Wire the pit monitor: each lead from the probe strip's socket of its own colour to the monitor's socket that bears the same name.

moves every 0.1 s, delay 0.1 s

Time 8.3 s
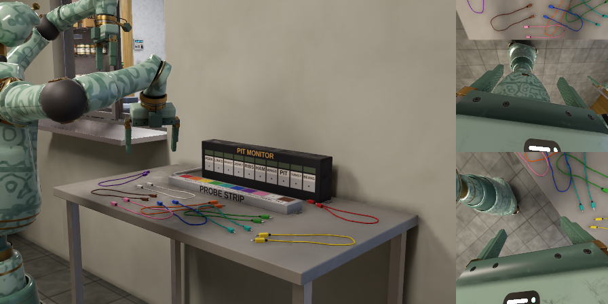C510 R453558591491596528595500532110e420518516 L403504680500599484556487418110e342469723

L507519460480491504500e513515507
L506517454477489506500e513517508
L505513450474486510500e514519508
L504507447471482514500e514522509
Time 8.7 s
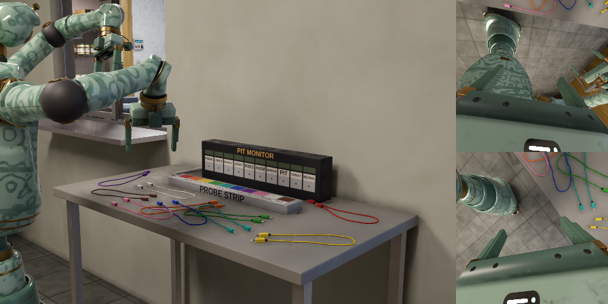C510 R453557591491596528595500532110e420518516 L406512662496589455568470434110e348475725

L504501446469479518500e514524509
L506493446467477522500e514526509
L510484449466475527500e515528508
L516477455465474531500e515528506
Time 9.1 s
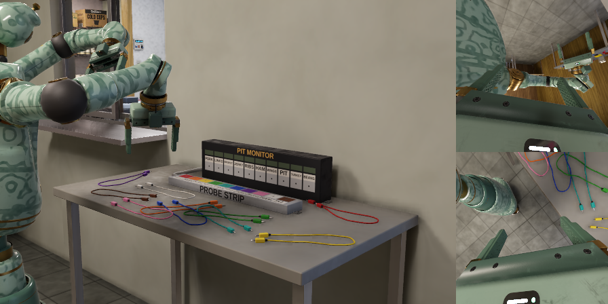C510 R453557591491596528595500532110e420518516 L409512639495559420592472473110e354485728

L525471463463473535500e514529505
L534468473463472538500
L541472484464473542500
L546481494465474545500
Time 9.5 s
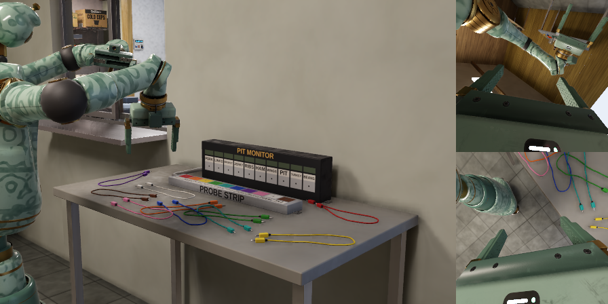C510 R453558591491596528595500532110e420518516 L420500624512513402596523515110e361496729

L550493503467474549500
L549508510469475552500
L544523513470477553500
L537538513473479554500
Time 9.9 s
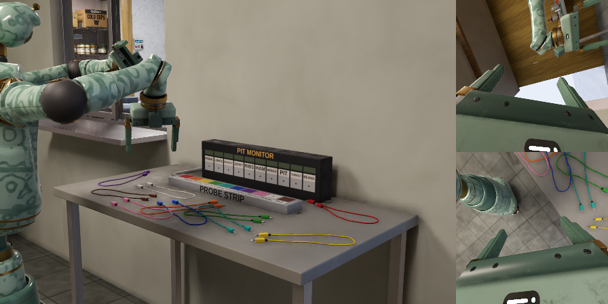C510 R453557591491596528595500532110e420518516 L443501626553491415536592513110e367513728

L529551511476481554500e508532495
L517560508480483554500e507532494
L505568504484485553500e506528493
L494571499490488550500e505520493
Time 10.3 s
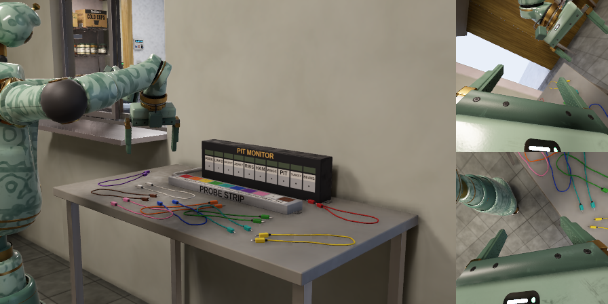C510 R453557591491596528595500532110e420518516 L451522630569514429467594487110e370523727

L485572496495489546500e506514491
L477569495499491543500e506508490
L471564496503492539500e506503490
L468556498505494535500e506501491
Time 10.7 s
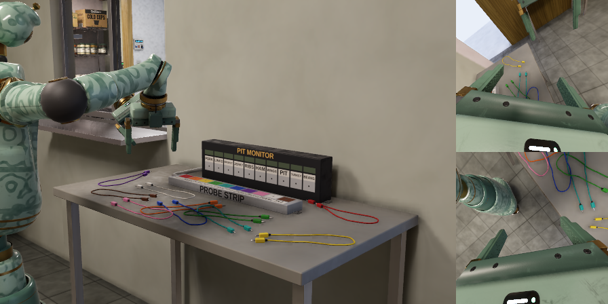C510 R453557591491596528595500532110e420518516 L444552628557554438420553472110e372530723

L468548499506495530500e506502491
L469539501506495526500e505500492
L471531502506496522500e504499493
L475524502506497518500e504499494
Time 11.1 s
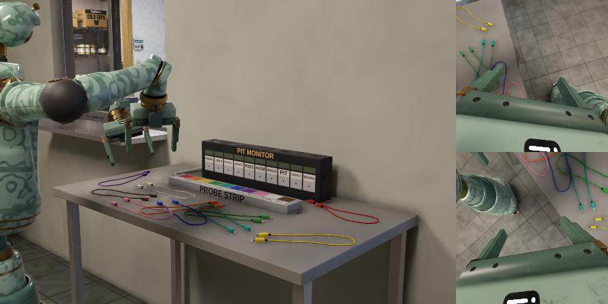C510 R453557591491596528595500532110e420518516 L431572629533578447407517468110e374531720

L480518502505498514500e503500495
L485512502503499510500
L491506501502499506500
L496502500
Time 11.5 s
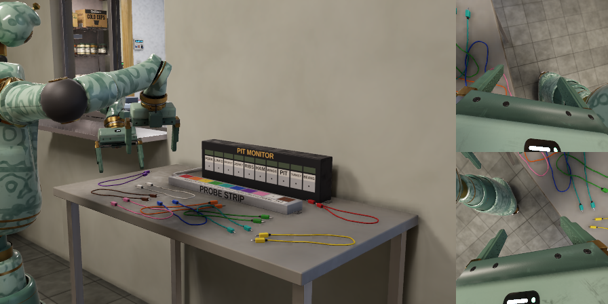C510 R453557591491596528595500532110e420518516 L423579630519586453406501465110e375531718

L499500500
hold
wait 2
B501498501
B504493502
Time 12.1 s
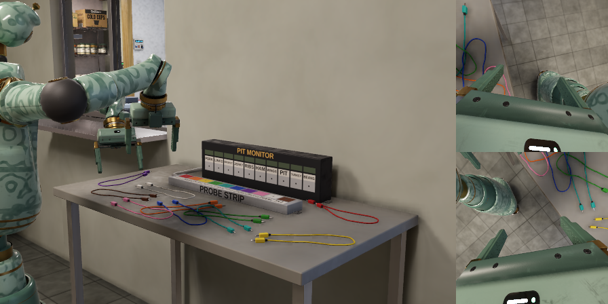C510 R453557591491596528595500532110e420518516 L423579630518587454406501465110e375530717

B508487504
B511481507
B514476509
B517471510
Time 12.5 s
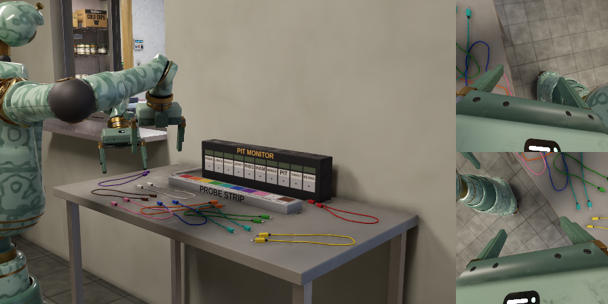C510 R458557590490596528594500534110e426518514 L428579628519587454407501464110e379530715

B520466512
B522461514
B525458515
B527455516
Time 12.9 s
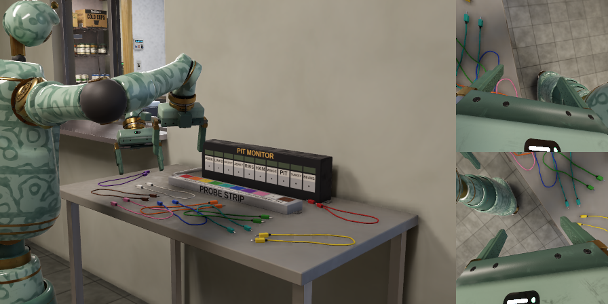C510 R476557587489596528593500537110e450518509 L444579623521587455408501460110e394530708

R500500500 B528453517
B529451517
B530450517
B530449518
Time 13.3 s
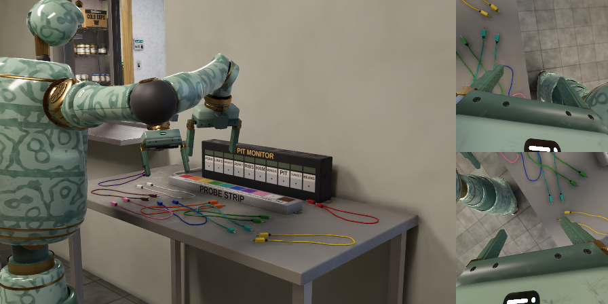C510 R496558584488596527591500541110e470518505 L463579619523587456410501456110e407530702

B530449518
B529451517
B528453517
B526455516
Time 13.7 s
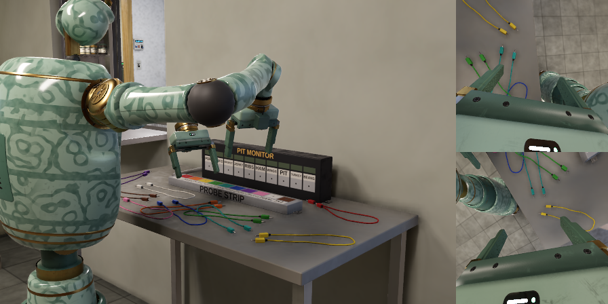C510 R520558581487595526589500546110e498518502 L485579615525587457413501451110e425530695

B525458515
B523462513
B520466512
B517470511
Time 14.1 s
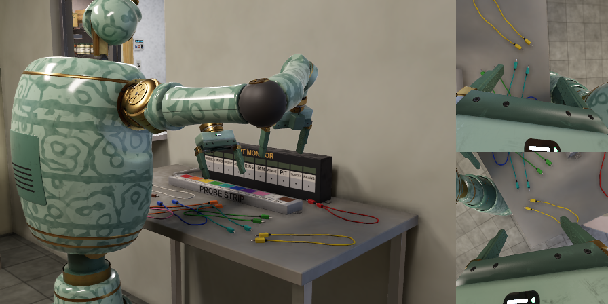C510 R541558580485595526587500550110e522518500 L504579612527587458415501448110e440530689

B514475509
B511481507
B508487504
B504493502
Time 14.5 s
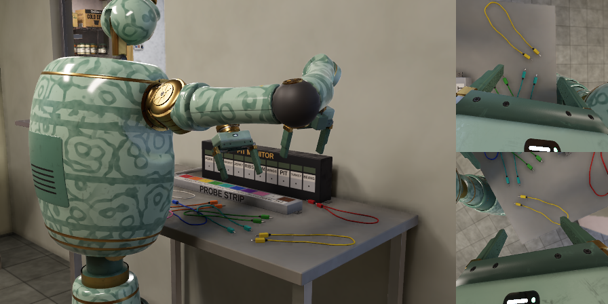C510 R553558580485595525585500553110e537518499 L515580611528587459416501445110e449530686

hold
hold
hold
hold
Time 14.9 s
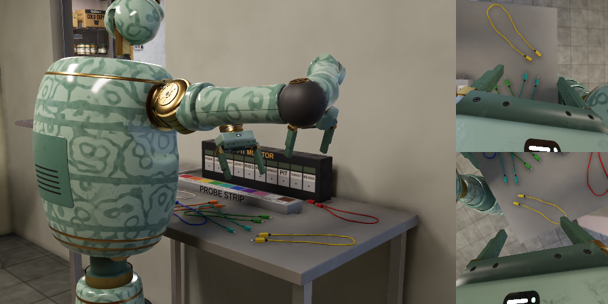C510 R554557580485596525585500553110e539518499 L517579611528587459417501445110e451530686

hold
hold
hold
L499505500500500500460
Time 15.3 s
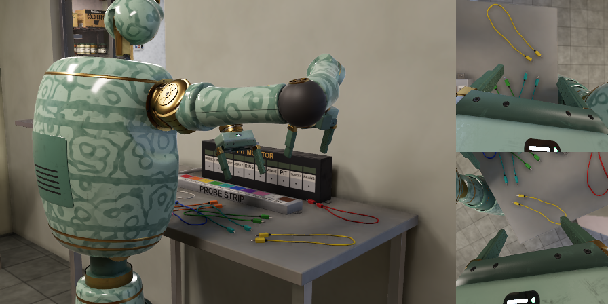C510 R554558580485596525585500553110e539518499 L517579611528587459417501445110e451530686

L500512501500500500460
L500521502500499500460
L500529502500499500460
L500536502500499500465
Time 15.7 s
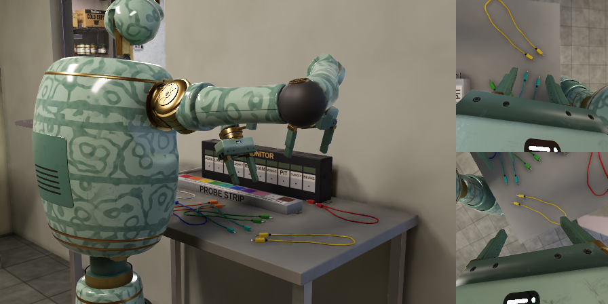C510 R554558580485596525585500553110e539518499 L517586612529587459417501444044e450534686

L499541503
L499539503500499499500
L499533503
L500524502500499500500
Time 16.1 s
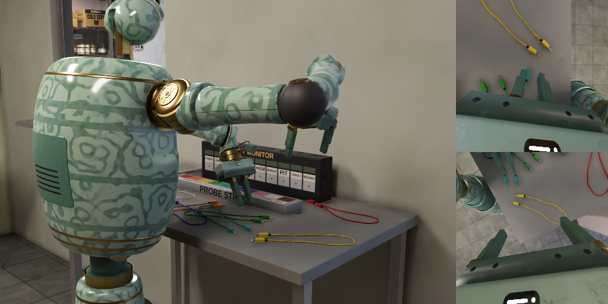C510 R554558580485596525585500553110e539518499 L517603613529586459418501443023e448545685

L500516501
L500507500
hold
hold
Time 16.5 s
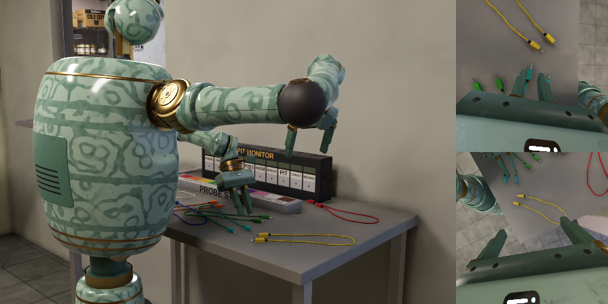C510 R554558580485596525585500553110e539518499 L517609613529586459418501443023e447550683

hold
hold
hold
L499499500
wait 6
L500504500500501500500
L501509500500503500500
